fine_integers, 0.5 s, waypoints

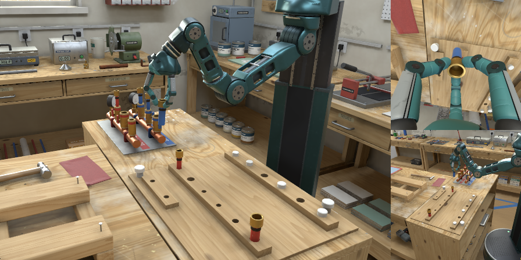R 562 -279 229, 8 -4 -100, -59 81 -8, 23, tips 0 -18 151, 18 10 151, -18 10 151. Base. Camera 1510 380 594, -81 -46 -37, -50 87 3
56182,-27860,22930,-9547,29202,-992,2308,0,-1829,15098,1776,1026,15106,-1795,1036,15127,0,0,0

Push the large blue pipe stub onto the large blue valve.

44136,-39539,24895,-6010,30273,-1089,2391,0,1422,12963,-2055,-1235,11792,2042,-1227,11802,-1,0,2
